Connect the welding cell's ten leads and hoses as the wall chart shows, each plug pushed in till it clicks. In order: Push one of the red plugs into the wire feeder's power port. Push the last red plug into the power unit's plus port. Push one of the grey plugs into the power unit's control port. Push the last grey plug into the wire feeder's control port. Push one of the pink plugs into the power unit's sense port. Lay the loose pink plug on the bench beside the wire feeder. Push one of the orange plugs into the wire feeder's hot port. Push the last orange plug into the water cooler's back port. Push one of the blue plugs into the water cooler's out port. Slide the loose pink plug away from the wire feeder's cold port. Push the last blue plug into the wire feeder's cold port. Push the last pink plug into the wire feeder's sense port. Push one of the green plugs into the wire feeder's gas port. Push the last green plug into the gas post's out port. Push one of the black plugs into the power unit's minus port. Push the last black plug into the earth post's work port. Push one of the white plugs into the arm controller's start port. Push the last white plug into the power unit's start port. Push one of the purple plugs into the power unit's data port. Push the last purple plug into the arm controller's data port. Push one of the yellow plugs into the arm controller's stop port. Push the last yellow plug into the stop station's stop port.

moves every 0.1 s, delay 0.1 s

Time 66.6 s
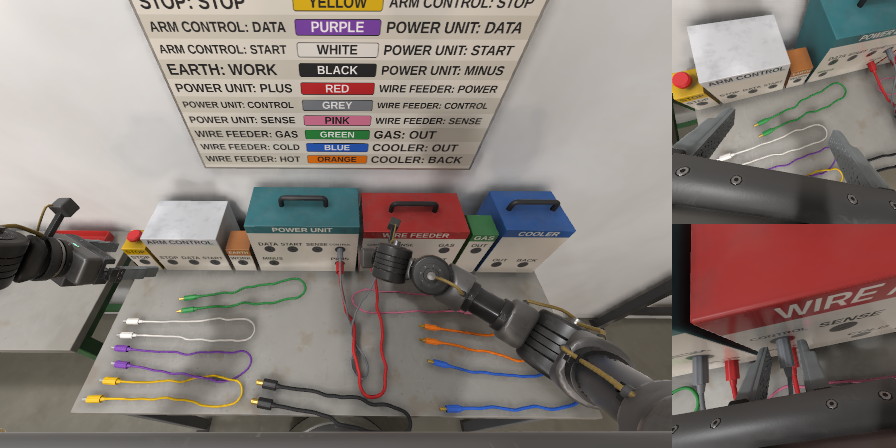C551 R528674361500579561600500500031e593628285 L397630328527582550588500452110e343576244 E500551

R508475483500504500500
R515477481499509500500
R525485483499515500500
R531494487499519500496
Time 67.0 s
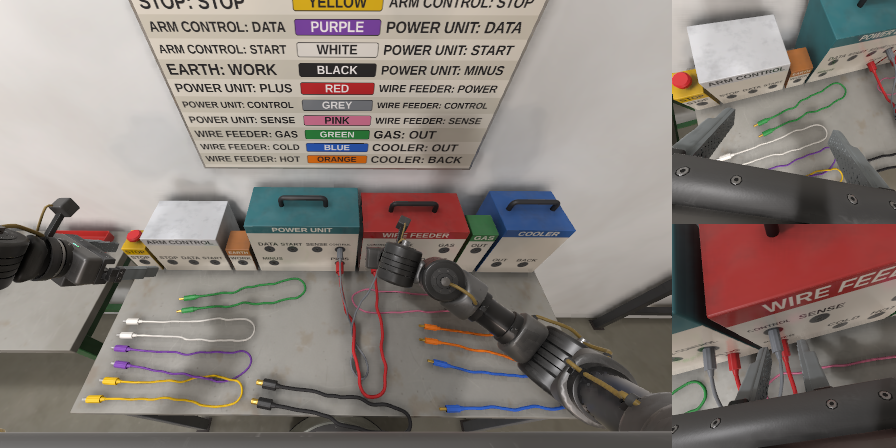C551 R534664353507580560599500488031e594632277 L397630329528582550588500452110e343576244 E500551

R534501491498520500500
R533505493498520500500
R532507494498520500500e506500496
R531508494499520500500e504500496
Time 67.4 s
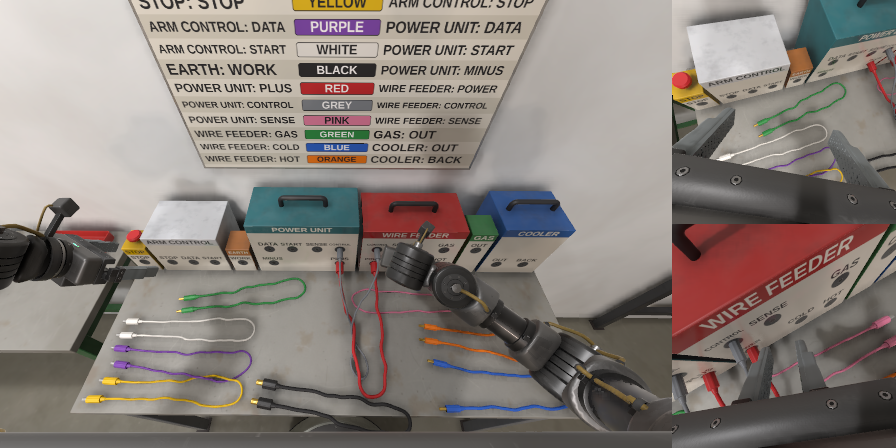C551 R546665350521581555593500464027e597632275 L396630328527582550588500452110e343576243 E500551

R530510494498520501500e503501495
R529510495498520501500e504500497
R529510496498521501500e503501498
R529511496499521500500e501501498
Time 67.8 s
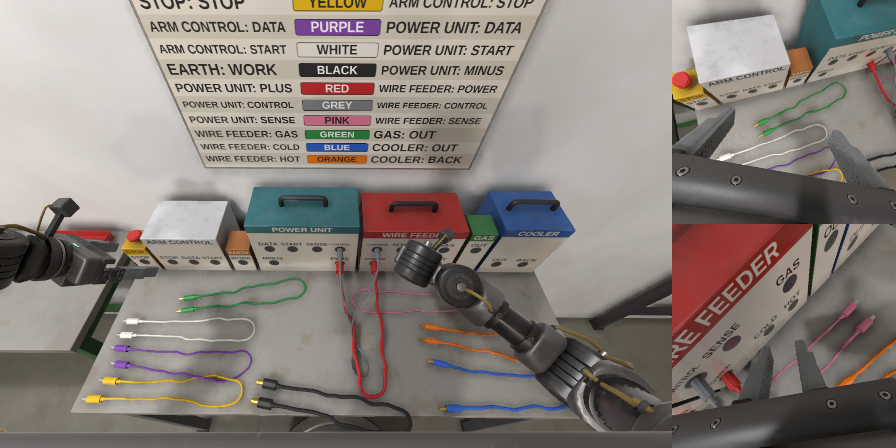C551 R560670348536583543577500436027e599632274 L397630328527582550588500452110e343576243 E500551

R527511496499520501500e501501497
R526512495499519501500e500501497
R527512495499520501500
R527513496499520501500
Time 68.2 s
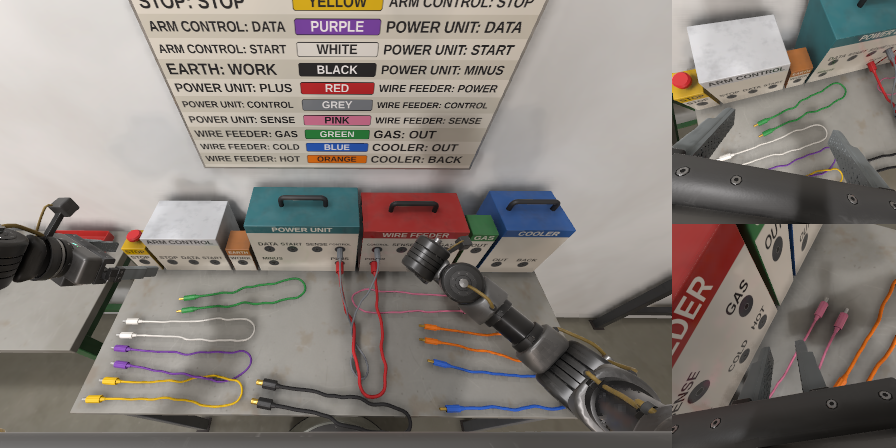C551 R570674346544584532558500419027e599633273 L397630328527582550588500452110e343576243 E500551

R526513497499520501500
R526514497499520501500
R526515497500520502500
R526516497500520502500
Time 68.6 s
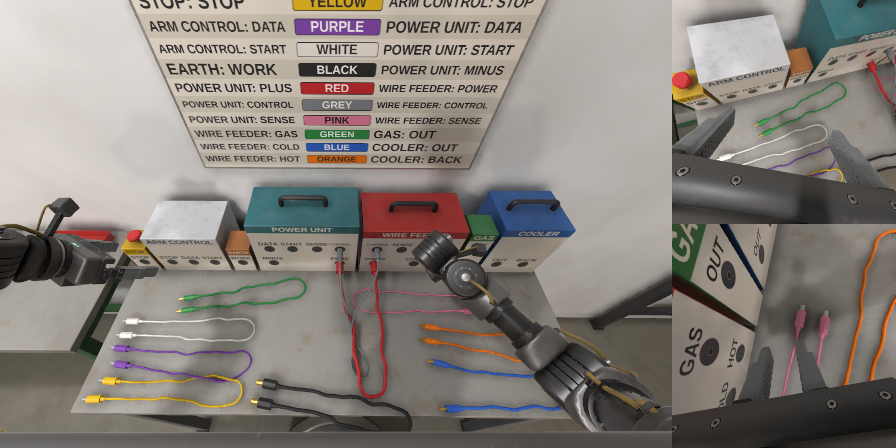C551 R581680345550585517532500405027e598633272 L397630328527582550588500452110e343576243 E500551

R525517496500519502500
R525518497500519501500
R521518497500516501500
R516516499500513501500
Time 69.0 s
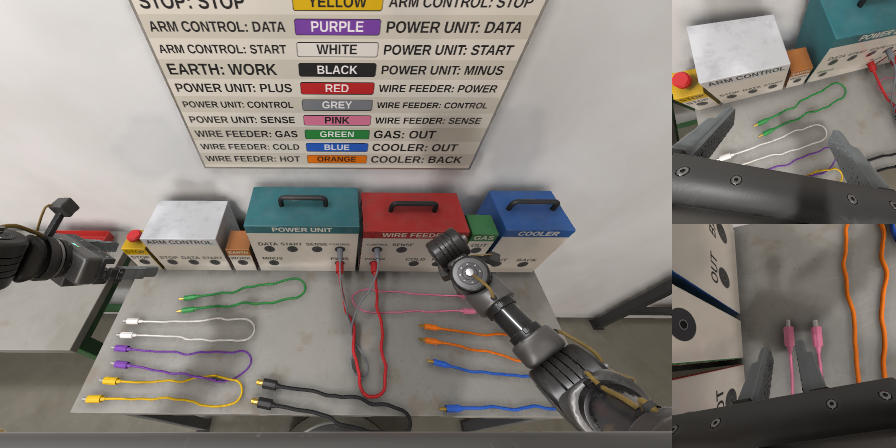C551 R591687344551586502505500400027e597634272 L397630328527582550588500452110e343576244 E500551

R508510499500507501500
hold
R500500499
hold
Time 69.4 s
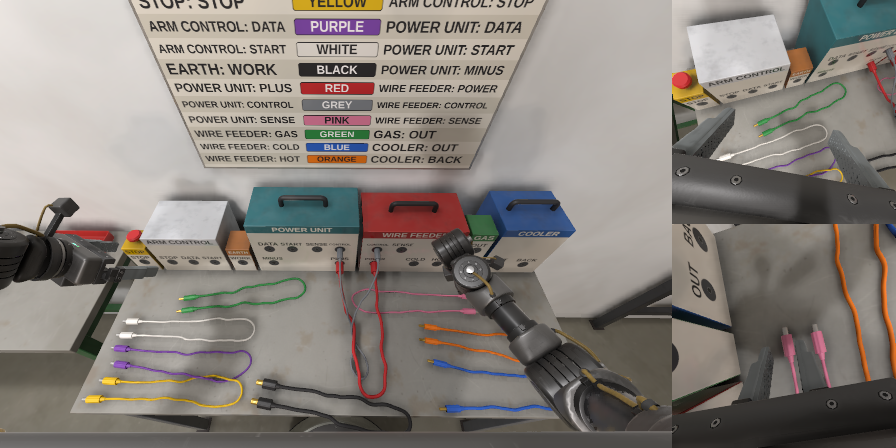C551 R594691343550587498496500400027e595634272 L397630328527582550588500452110e343576243 E500551

R501503500
R504514499500501499500
R508526498
R506527498
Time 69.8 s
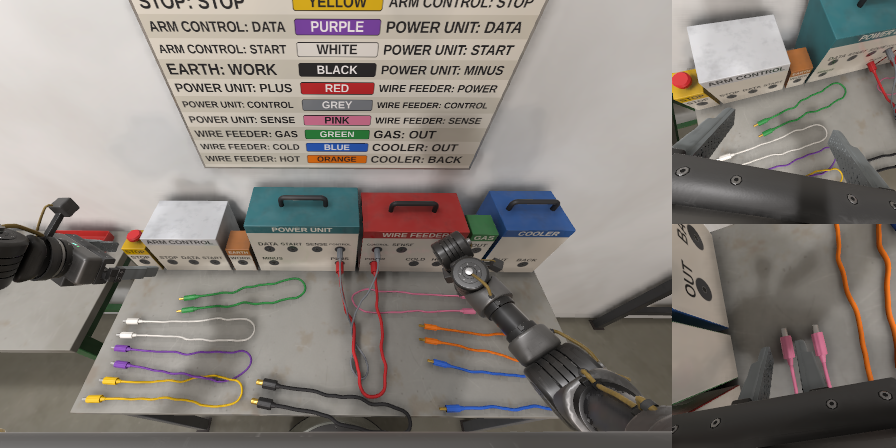C551 R596696343550586497495500400027e594635272 L397630328527582550588500452110e343576243 E500551

R502521499
R500515500
R500511500
R500507500
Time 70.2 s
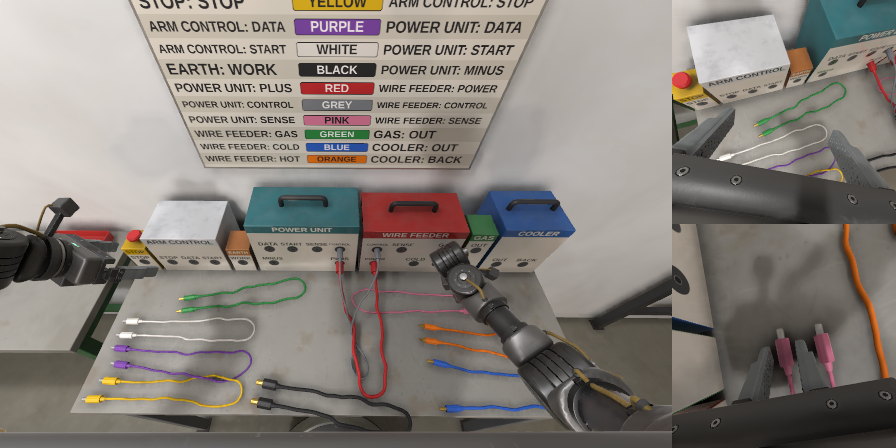C551 R597703343551586497495500400027e593635273 L397630328527582550588500452110e343576243 E500551

R500504500
hold
hold
R500500500500500500473
hold
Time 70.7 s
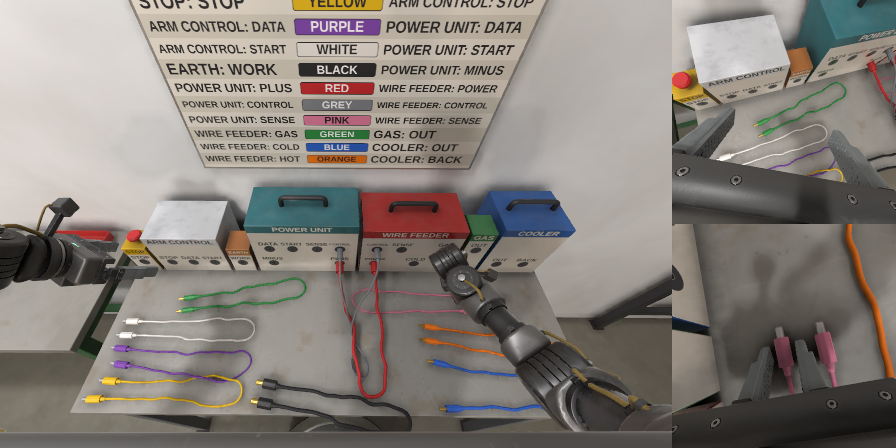C551 R597705343550586498495500400027e592635273 L396630328527582550588500452110e343576243 E500551

hold
hold
R500499499
R499494497
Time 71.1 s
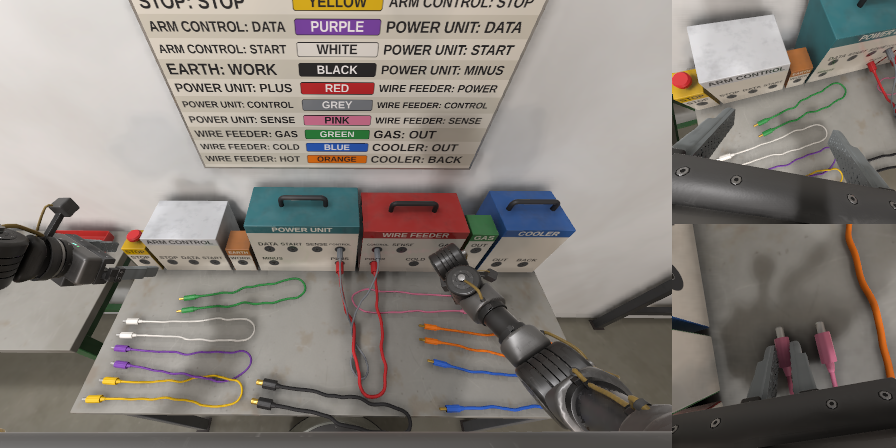C551 R597705343550586498495500400015e592635273 L397630328527582550588500452110e343576243 E500551

R498488493
R495481490500497500500
R490476488500494500500
R481472488500489500500
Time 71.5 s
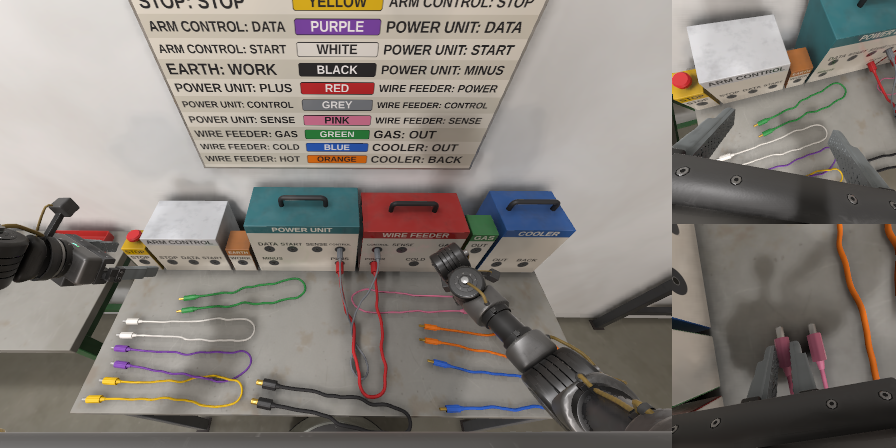C551 R595700340550586499497500400015e595635270 L397630328527582550588500452110e343576243 E500551

R470470487500485500500
R462471489500482500500
R456474491499481500500
R454477494499480500500
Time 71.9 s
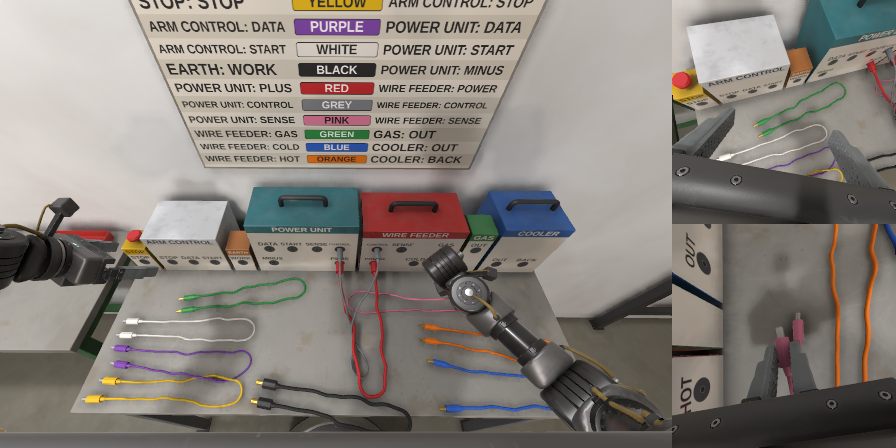C551 R584688335549586509517501401015e600635265 L396630328527582550588500452110e343576243 E500551

R453480496499480500500
R453484498500480500500
R453486500500480500500e484503509
R453488501500480500500
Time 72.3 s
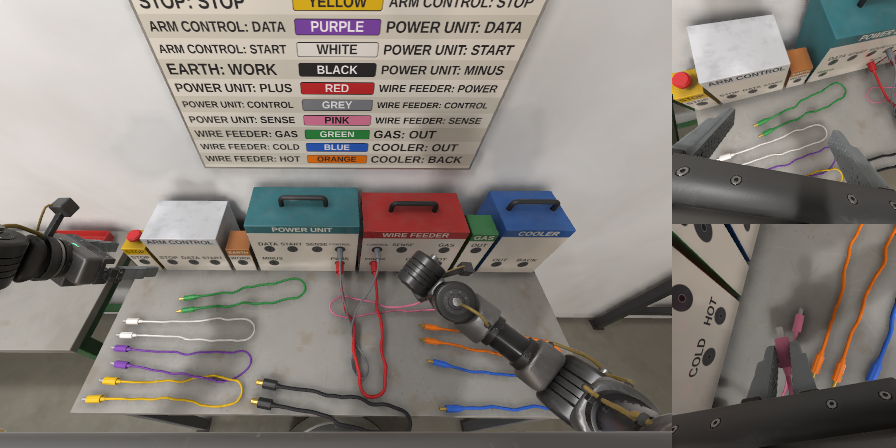C551 R565679333545586522544500410015e598635268 L397630328527582550588500452110e343576243 E500551

R453489501500480500500
R452490502500480500500
R453491503499481501500
R452492504499480501500
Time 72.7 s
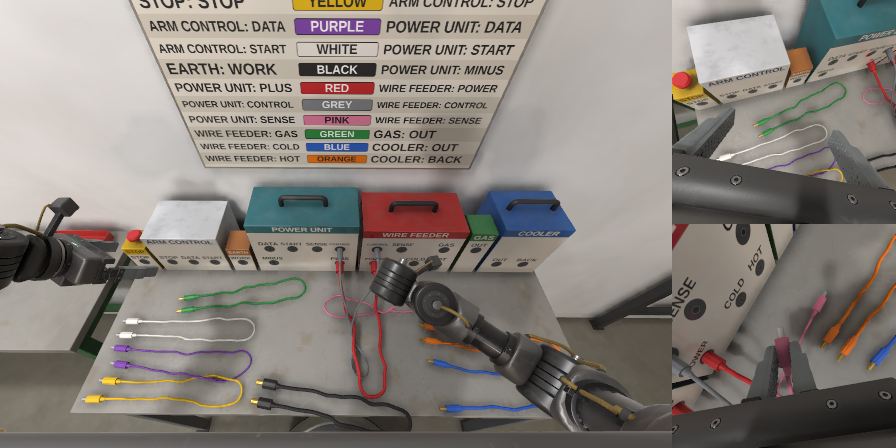C551 R543674334536586536570500429015e588636274 L397630328527582550588500452110e343576243 E500551

R452493505500480501500
R451494506500480500500
R450495508500480500500
R450497509500480500500
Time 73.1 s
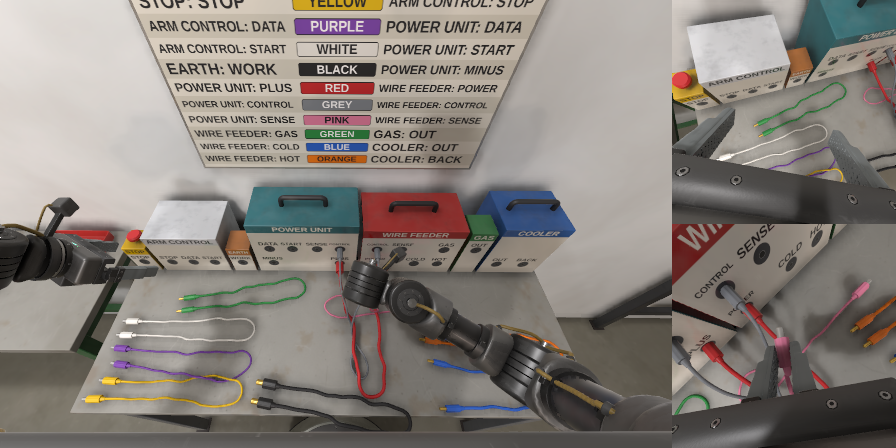C551 R526672336526586543586500448015e580636278 L396630328527582550588500452110e343576243 E500551

R449498511500480501500
R448499514500480501500
R449501517500481501500
R454503520500482501500
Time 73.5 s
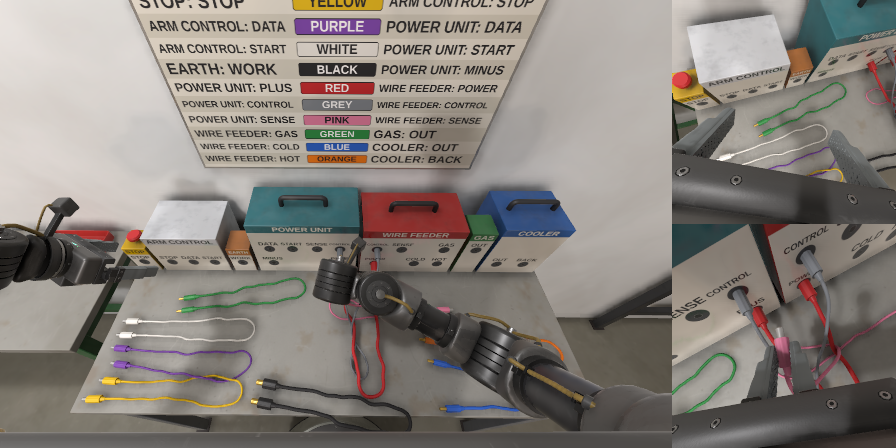C551 R505671340513586549597500475015e568634283 L397630328527582550588500452110e343576243 E500551

R461505522500485501500
R473507522500489501500
R483507520500493501500
R492506517
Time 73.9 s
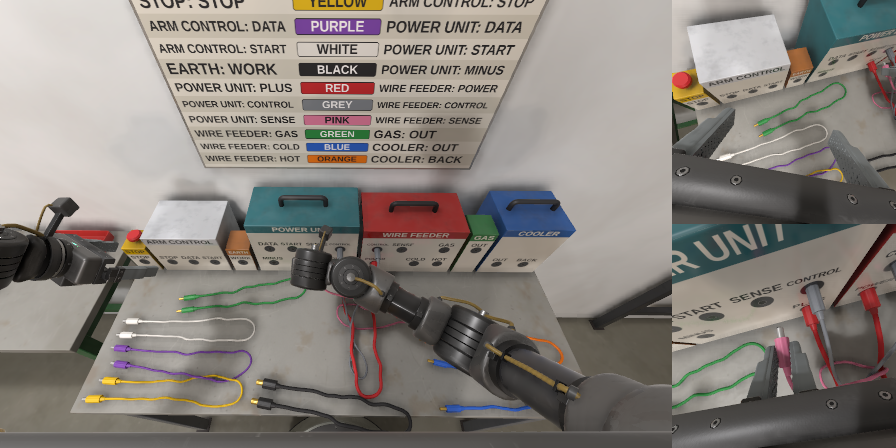C551 R488674350502586550600500497015e556630290 L397630328527582550588500452110e343576243 E500551

R497505512500499500500
R499502507
hold
R501500500
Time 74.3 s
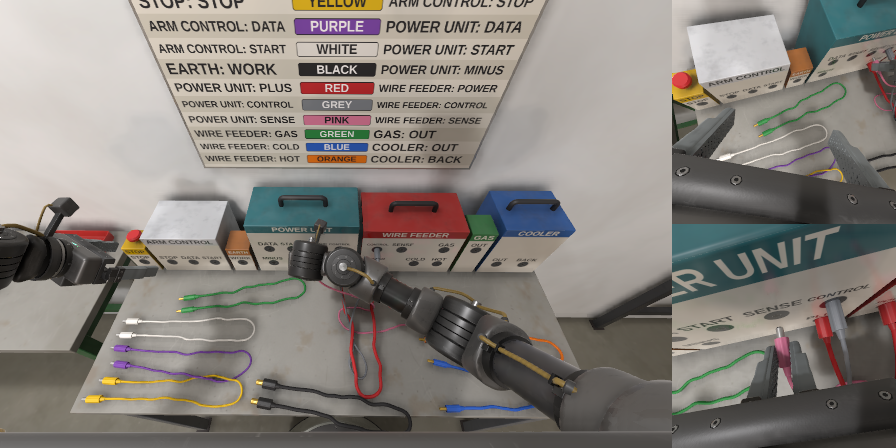C551 R486675354500586550600500499015e554628291 L396630328527582550588500452110e343576243 E500551

hold
hold
hold
hold
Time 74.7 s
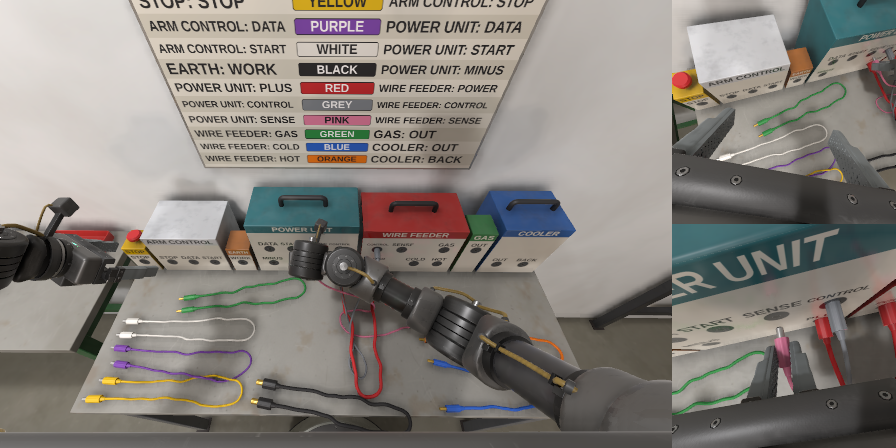C551 R486675354500586550600500499015e554628291 L397630328527582550588500452110e343576243 E500551

hold
R499500503
R499500506499500501500
R500499508
R501499508
R500499508
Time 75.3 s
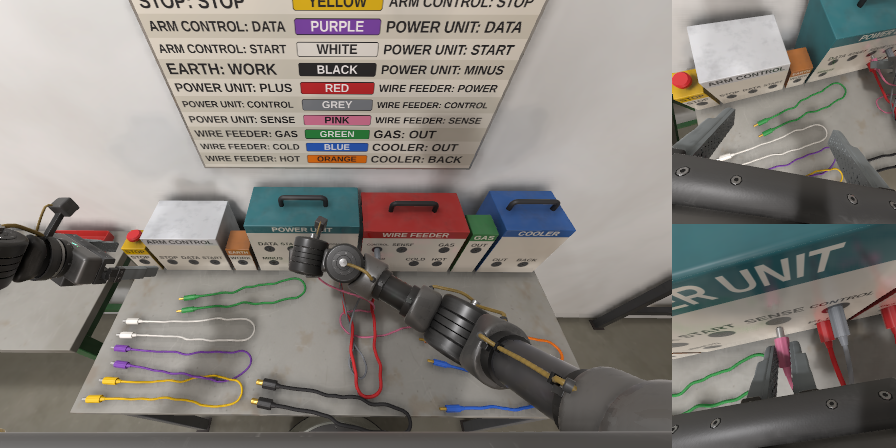C551 R486675357500587549600501499015e553627292 L397630328527582550588500452110e343576243 E500551

R500500508
hold
hold
hold
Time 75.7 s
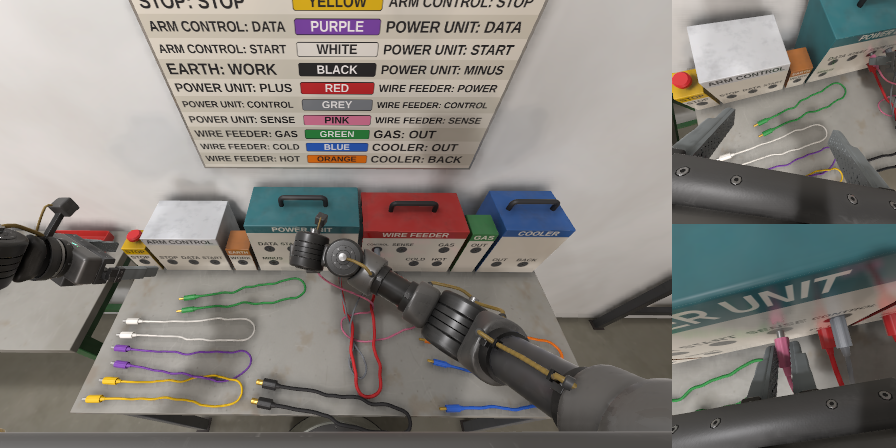C551 R486675359500587549600501500015e552627293 L397630329527582550588500452110e343576244 E500551

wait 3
R500500508
R500500513
R500500513
R500500511
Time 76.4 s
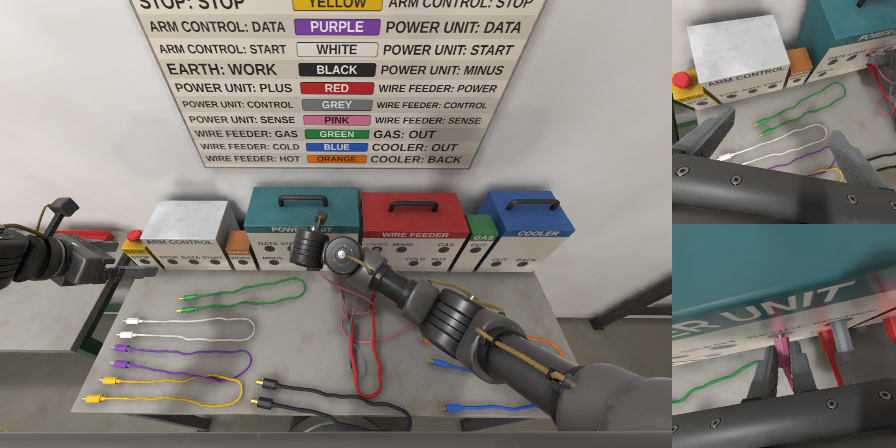C551 R486675361500587549600500500015e551626294 L396630329527582550588500452110e343576244 E500551

hold
hold
R500500504
R500500501501500500516
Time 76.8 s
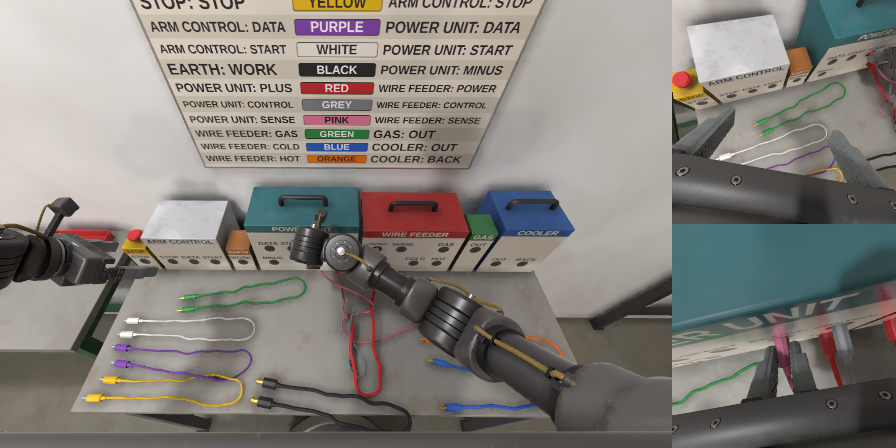C551 R486675362500587549600500500015e551626295 L396630329527582550588500452110e343576244 E500551

R500500500
hold
hold
hold
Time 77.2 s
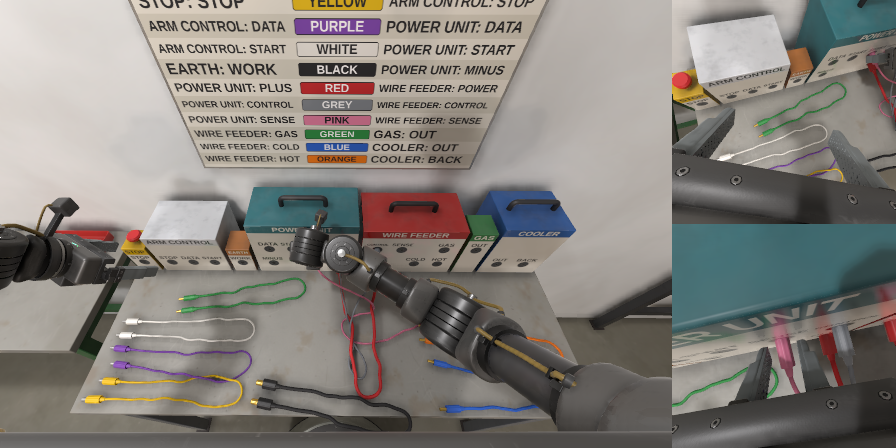C551 R486675361500587549600500500031e552626294 L397630328527582550588500452110e343576243 E500551

hold
R500498499
R500489493
R501480487500501501500
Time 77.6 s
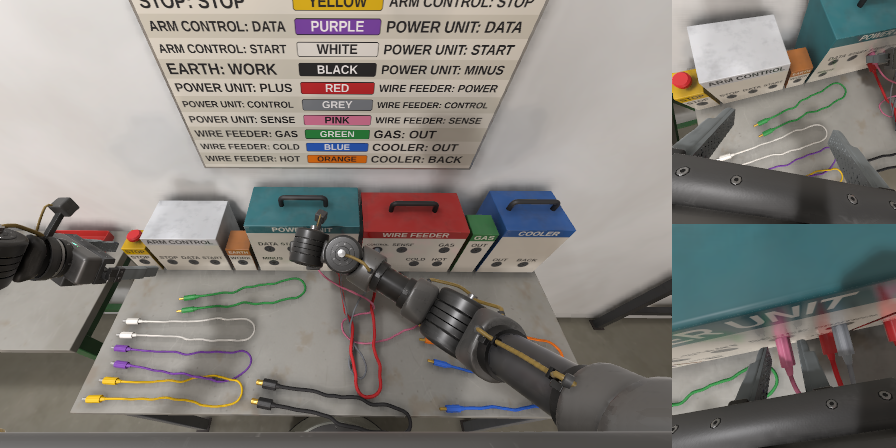C551 R486675361500587549600500500031e552626294 L397630328527582550588500452110e343576243 E500551

R506475482500504503500
R513478481500507505500
R519485482500511508500
R524492485501514510496
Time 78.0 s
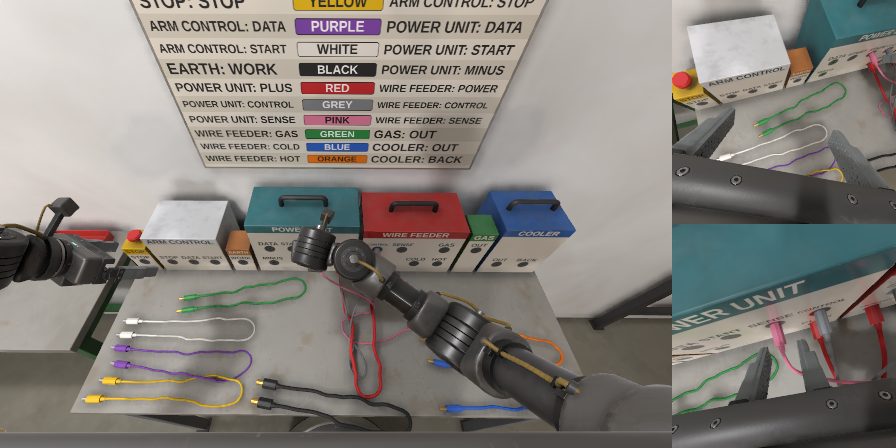C551 R489665354499587549600506493031e555630289 L397630329528582550588500452110e343576244 E500551

R526497488501515511500
R526501490501516511500
R525503491502516510500
R525503491503516510500
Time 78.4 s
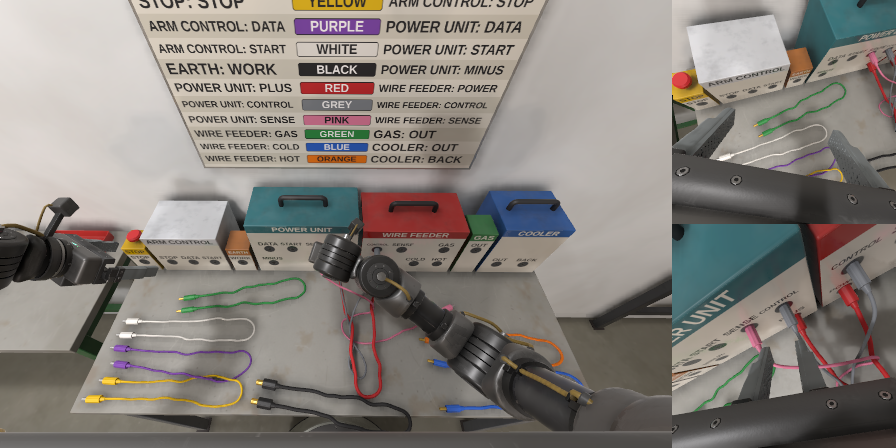C551 R501664348496585552592523469027e567636280 L397630328528582550588500452110e343576243 E500551

R525504492503516509500
R526505493503516509500
R527505494503516508500
R527506493503517507500
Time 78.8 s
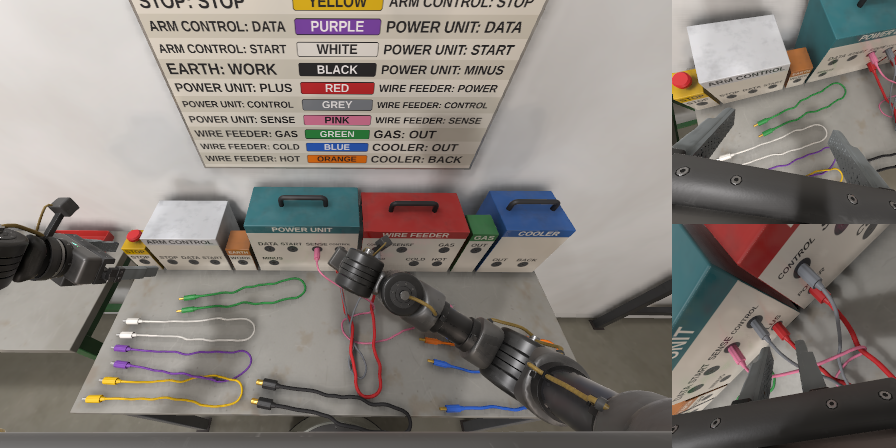C551 R510666345497583556581535453027e578635279 L397630328528582550588500452110e343576243 E500551

R527507493503517505500
R528507494502518504500
R528508494501518503500
R528509492501518502500e517491504
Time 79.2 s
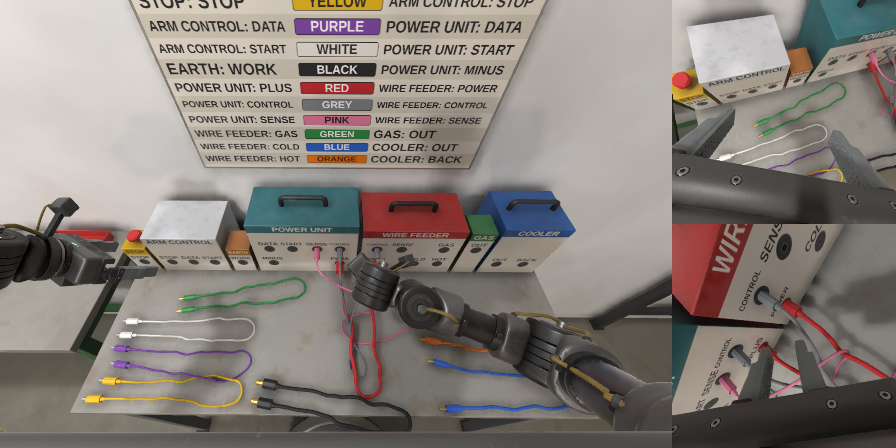C551 R521669343506581558564542436027e590631283 L397630328527582550588500452110e343576243 E500551

R529509492500518501500
R529509492499518501500
R529510492497518500500
R528510492496518499500
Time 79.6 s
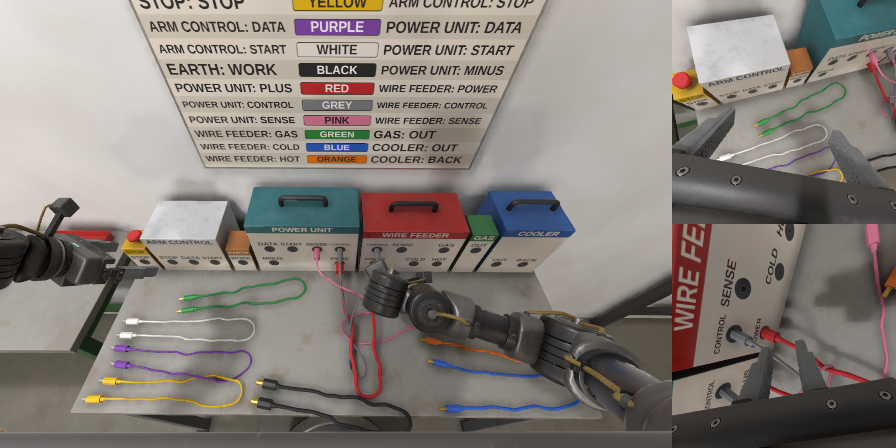C551 R533673339519581555544543421027e596628283 L397630328527582550588500452110e343576243 E500551

R527511492494518498500
R527511492493517498500
R527511491492517499500
R526511491492517499500
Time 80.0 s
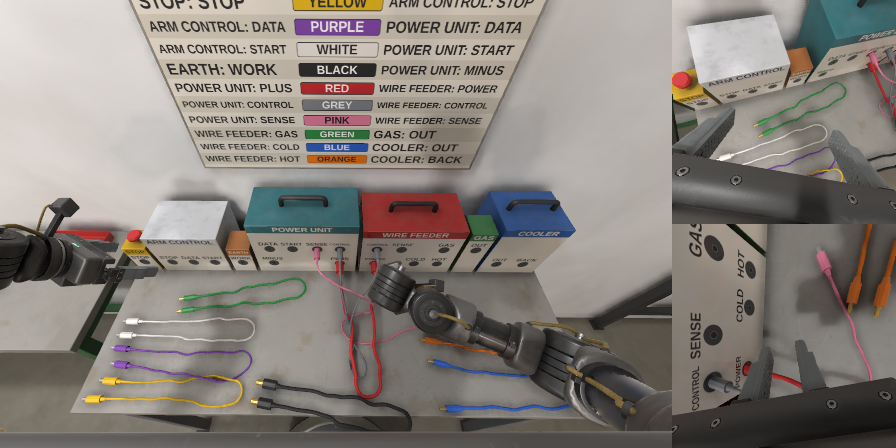C551 R545677336533585541524535409027e596631278 L397630328527582550588500452110e343576243 E500551

R525512490491516499500
R525512491490515500500
R525512491490516500500
R524512491490516501500
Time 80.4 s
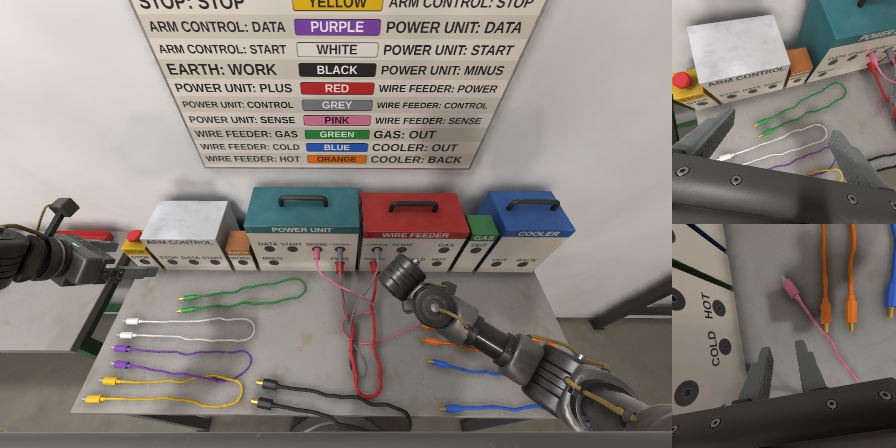C551 R556682332540589521502522402027e593635272 L397630328527582550588500452110e343576243 E500551

R525513491489515501500
R524515491489515502500
R519515492490513502500
R515514493492511502500
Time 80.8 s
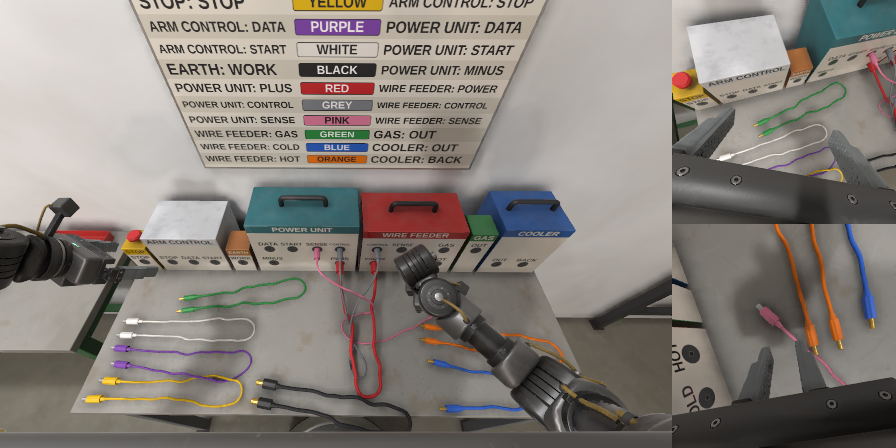C551 R565688329540592497479506402027e589638268 L397630328527582550588500452110e343576243 E500551

R508509496496506502500
hold
R500500500500500500500
hold
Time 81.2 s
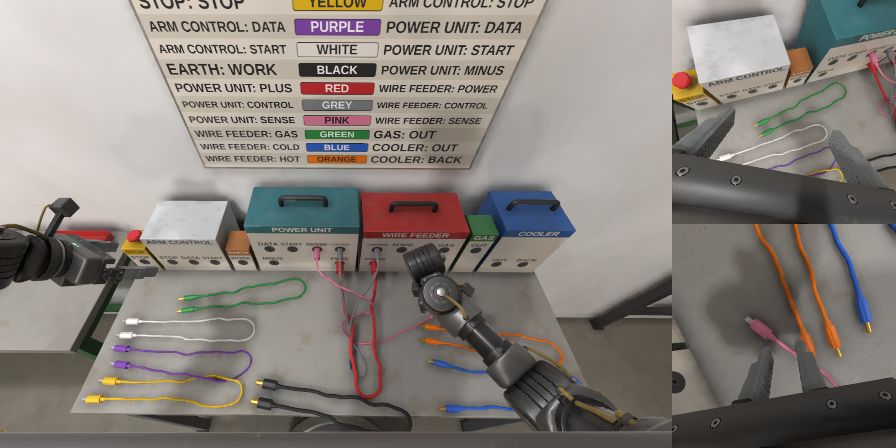C551 R568691327537592489472500404027e586639266 L397630328527582550588500452110e343576243 E500551

R501500501500499500500
R505502503500492500500
R511504504500484500500
R513505505500481500500
R513505505500480500500
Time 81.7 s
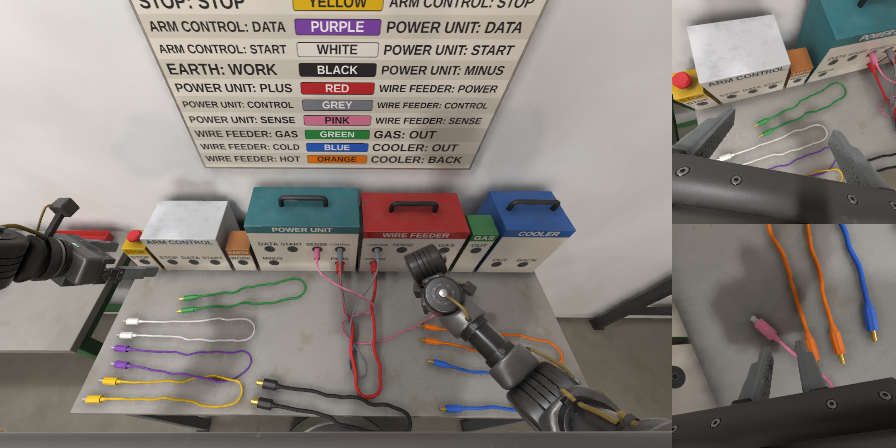C551 R570692328539592493483500402027e588639265 L397630328527582550588500452110e343576243 E500551

R511505505500480500500
R510505505500480500500
R510505506501480500500
R510507505501480500500
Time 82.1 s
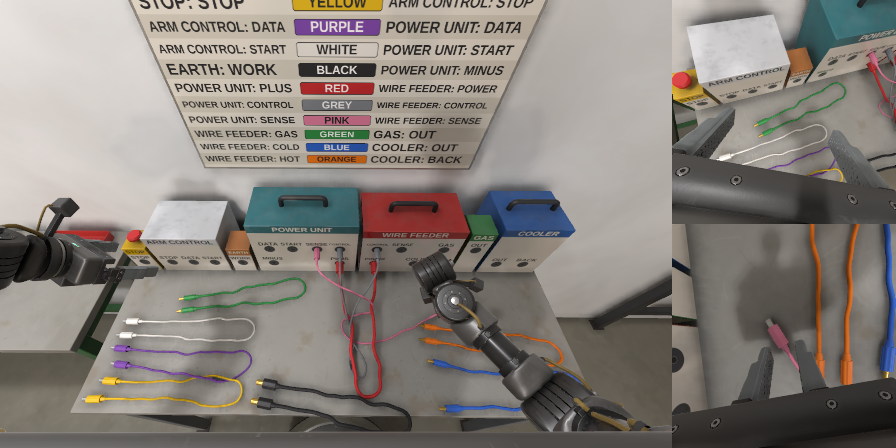C551 R575694331539592504511500401027e592639261 L396630328527582550588500452110e343576243 E500551

R510509505500480500500
R508511504500482500500
R505514503500488500500
R502516501
